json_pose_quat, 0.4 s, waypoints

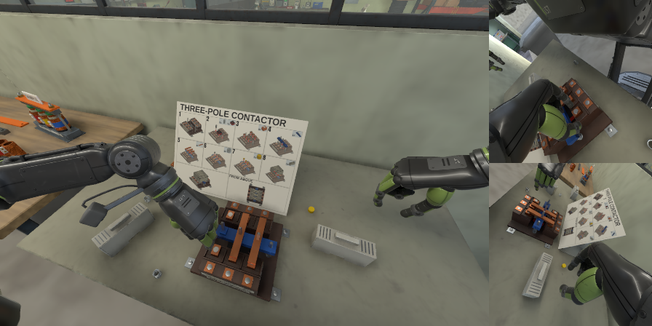R 336 -277 212, 0 0 -100, 43 90 0, 18, tips 15 24 124, 15 70 125, 6 44 74, -10 40 66, -21 39 60. L 265 122 131, 1 0 -100, 40 92 0, 17, tips 15 -24 125, 15 -69 125, 6 -43 74, -10 -40 66, -22 -39 59. Base. Camera 103 5 535, 72 7 -69, 9 -100 0
{"right": {"position": [0.336, -0.277, 0.212], "rotation": [0.001, -0.223, -0.975, -0.002], "gripper": 0.018, "thumb": [0.015, 0.024, 0.124], "index": [0.015, 0.070, 0.125], "middle": [0.006, 0.044, 0.074], "ring": [-0.010, 0.040, 0.066], "little": [-0.021, 0.039, 0.060]}, "left": {"position": [0.265, 0.122, 0.131], "rotation": [0.003, 0.203, 0.979, 0.000], "gripper": 0.017, "thumb": [0.015, -0.024, 0.125], "index": [0.015, -0.069, 0.125], "middle": [0.006, -0.043, 0.074], "ring": [-0.010, -0.040, 0.066], "little": [-0.022, -0.039, 0.059]}, "base": [0.000, 0.000, 0.000]}

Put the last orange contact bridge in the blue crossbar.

{"right": {"rotation": [0.002, -0.223, -0.975, -0.003], "gripper": 0.017}, "left": {"rotation": [0.004, 0.203, 0.979, -0.001], "gripper": 0.018, "thumb": [0.016, -0.024, 0.125], "index": [0.015, -0.070, 0.126], "middle": [0.006, -0.044, 0.075], "ring": [-0.010, -0.040, 0.064]}, "base": [-0.029, 0.075, -0.228]}
